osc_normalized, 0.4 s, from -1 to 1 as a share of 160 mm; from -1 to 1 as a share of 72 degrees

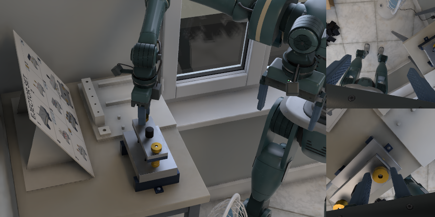R 335 -440 146, 0 1 -100, -94 -33 -1, 37. L 385 -35 389, 0 0 -100, 0 -100 0, 110. Base. Camera 1318 185 1171, -66 -38 -65, -53 85 4

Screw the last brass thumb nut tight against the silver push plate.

[-0.001, -0.010, 0.001, -0.002, -0.003, 0.654, 0.32, 0.000, 0.000, 0.000, 0.000, 0.000, 0.000, -1.00, 0.000, 0.000, 0.000]
